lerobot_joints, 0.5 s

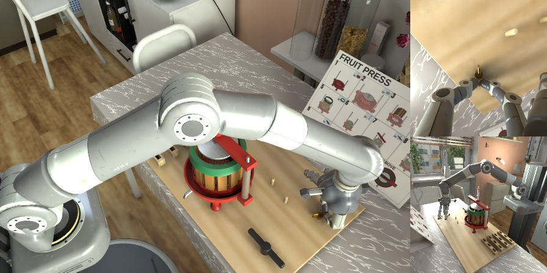R joints 14 57 -8 67 -5 66 -110, 726 -206 40, 3 5 -100, 39 92 6, 2, tips 0 -13 176, 30 124 157, 0 13 178, -30 124 157. Torso joints 706. Camera 265 -472 899, 24 60 -76, 90 -42 -5
{"j1.pos": 13.8, "j2.pos": 56.8, "j3.pos": -8.5, "j4.pos": 67.2, "j5.pos": -5.3, "j6.pos": 65.9, "j7.pos": -110.4, "grip.pos": 2, "thumb_x.pos": 0.0, "thumb_y.pos": -12.8, "thumb_z.pos": 176.2, "index_x.pos": 30.3, "index_y.pos": 124.5, "index_z.pos": 156.9, "middle_x.pos": 0.0, "middle_y.pos": 12.9, "middle_z.pos": 178.3, "ring_x.pos": -30.3, "ring_y.pos": 124.3, "ring_z.pos": 157.0, "t1.pos": 706.0}

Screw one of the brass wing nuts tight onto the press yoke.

{"j1.pos": 12.9, "j2.pos": 49.1, "j3.pos": -8.7, "j4.pos": 72.1, "j5.pos": -7.4, "j6.pos": 69.6, "j7.pos": -110.8, "grip.pos": 0, "thumb_x.pos": 0.0, "thumb_y.pos": 5.5, "thumb_z.pos": 167.7, "index_x.pos": 30.3, "index_y.pos": 110.7, "index_z.pos": 168.0, "middle_x.pos": 0.0, "middle_y.pos": -12.7, "middle_z.pos": 165.2, "ring_x.pos": -30.3, "ring_y.pos": 110.9, "ring_z.pos": 167.6, "t1.pos": 706.0}
